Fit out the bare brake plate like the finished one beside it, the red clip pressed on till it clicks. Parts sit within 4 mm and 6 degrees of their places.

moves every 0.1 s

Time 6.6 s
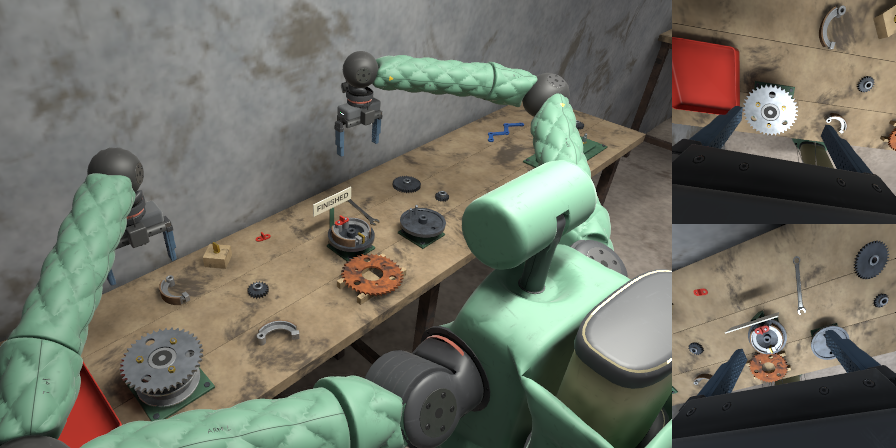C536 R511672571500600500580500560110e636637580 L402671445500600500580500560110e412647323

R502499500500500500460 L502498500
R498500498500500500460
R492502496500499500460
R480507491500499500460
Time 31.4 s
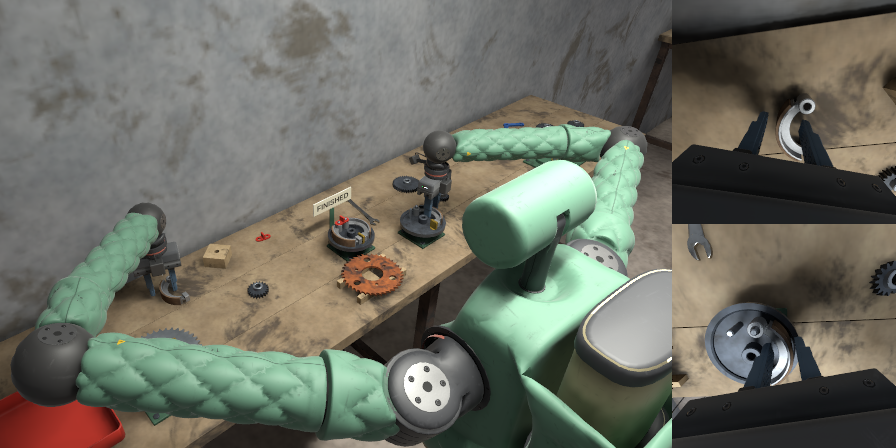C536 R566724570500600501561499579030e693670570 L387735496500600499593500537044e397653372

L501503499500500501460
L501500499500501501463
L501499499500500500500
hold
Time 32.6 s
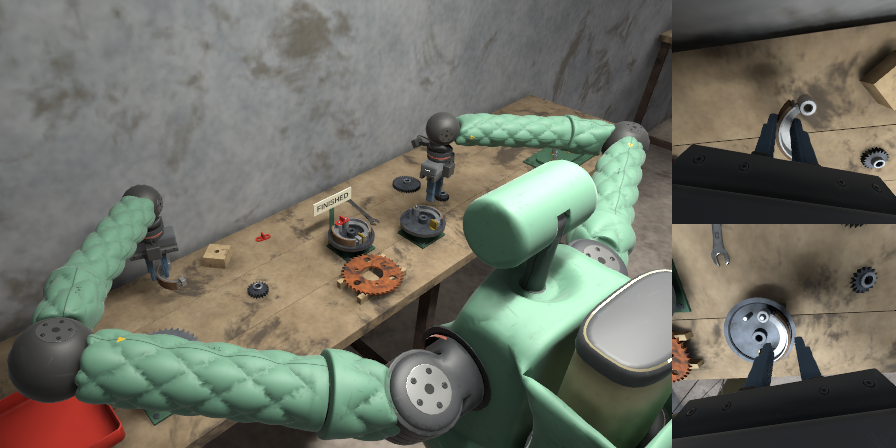C536 R567710570500600501561499579030e693666570 L387721496500600500593500537019e398649371

R500490500 L500489500e500498506
R500494500 Le500499507
R501497499
L501498499
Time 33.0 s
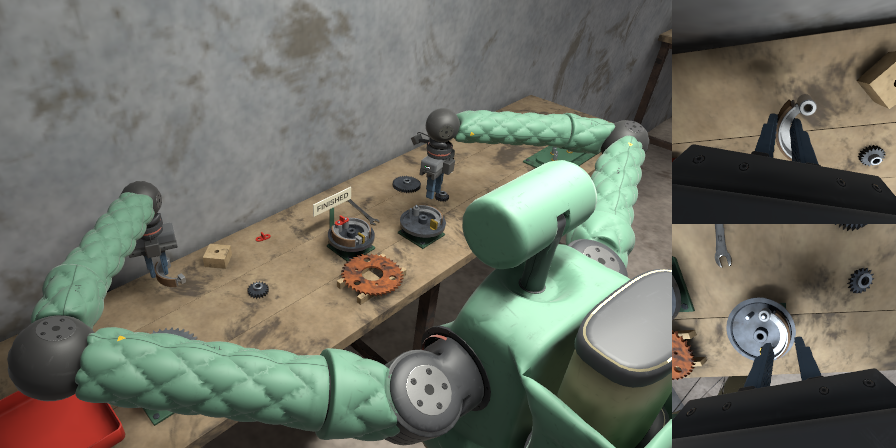C536 R567708570500600501561499579030e692666570 L387720496500600499593500537019e399648371

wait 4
R501499500
hold
hold
hold
R507498501500500500540 L503493500
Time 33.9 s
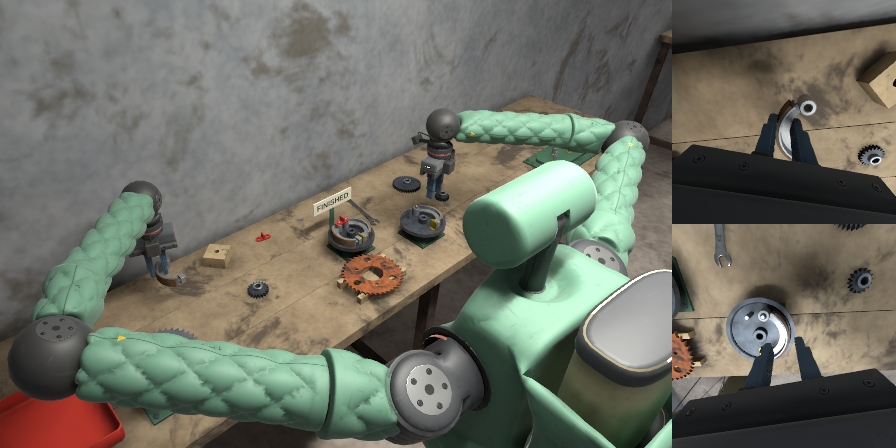C536 R567708570500600501561499579030e692666570 L387720496500600499593500537019e399648371

R514496504500500500540 L508487502
R527492508500500500540e520505489 L521481506
R538489512500500500540e528506483 L534479511
R548487515500500500536e536510477 L546480515
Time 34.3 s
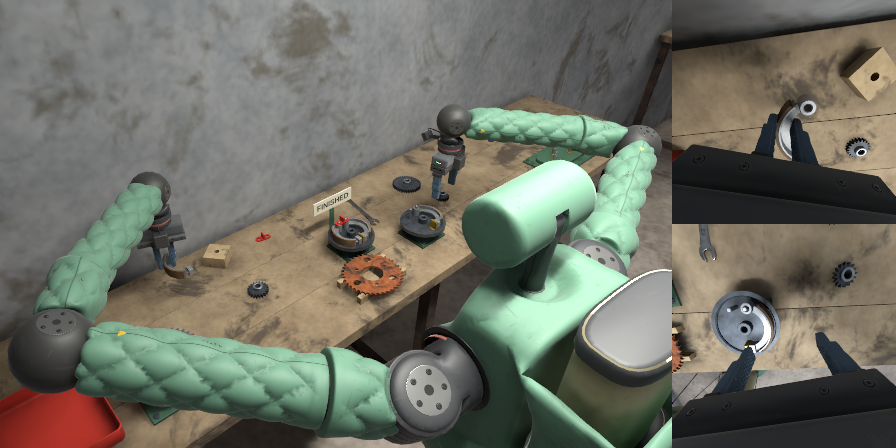C536 R576706573500600501561499579095e701668564 L394714499500600500593500537019e399645373

R552487517e536513475 L551483518
R553486518e534514474 L553487519
R550486517e532514475 L553488519
R544488514500500500500e525512478 L553491518
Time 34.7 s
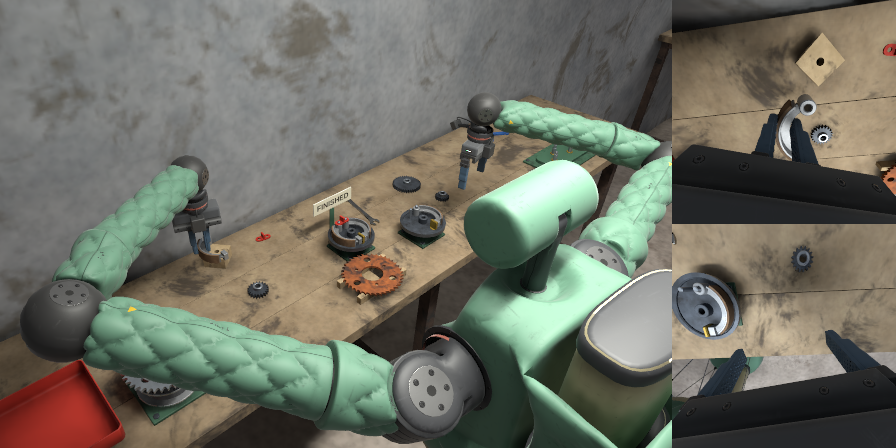C536 R597701581500600500561500579110e717674553 L416709507499600499593501537019e401639382

R538489511 L552492518
R530490509 L552494518e507488535
R524491507 L552494518e509486537
R515494504 L552494518e510486538
